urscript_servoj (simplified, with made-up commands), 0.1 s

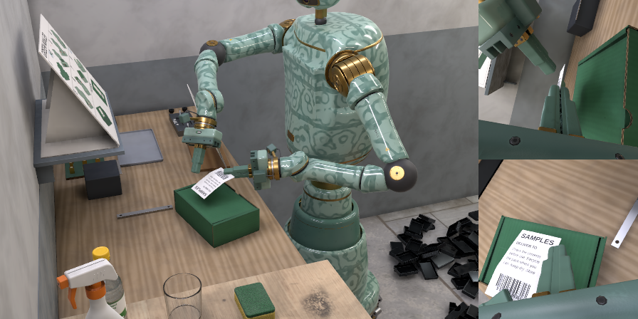R joints 93 -3 -103 76 80 -50 63, 521 181 154, 35 52 -78, 69 -70 -15, 0. L joints -11 50 -25 131 -39 -30 4, 432 215 144, 94 -32 -11, -13 -4 -99, 0. Torso joints 350. Base. Camera 783 1590 917, -24 -86 -46, -96 28 -2
right: servoj([1.6146, -0.0516, -1.7955, 1.3323, 1.3975, -0.8691, 1.1008])
right: rq_move(255)
left: servoj([-0.1981, 0.8764, -0.4278, 2.2862, -0.6870, -0.5276, 0.0664])
left: rq_move(255)
set_torso([0.350])
set_base([0.000, 0.000, 0.0000])

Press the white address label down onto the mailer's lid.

right: servoj([1.5862, -0.1140, -1.7943, 1.2481, 1.3989, -0.8605, 1.0742])
left: servoj([-0.2146, 0.8012, -0.4284, 2.2164, -0.7973, -0.4596, 0.0811])
set_base([0.000, 0.000, -0.0003])
